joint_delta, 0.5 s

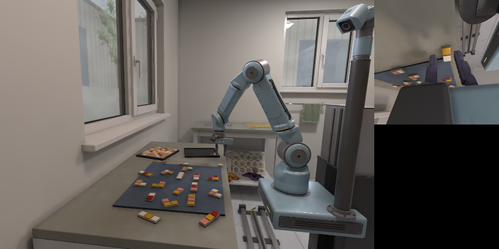R joints -2 22 -37 127 18 50 24, 399 -149 62, 2 15 -99, -100 9 -1, 31. Torso joints 464. Base. Camera 413 978 386, 14 -98 -15, -99 -14 1

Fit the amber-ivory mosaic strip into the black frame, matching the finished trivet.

R498514529543583448500500 B500500500
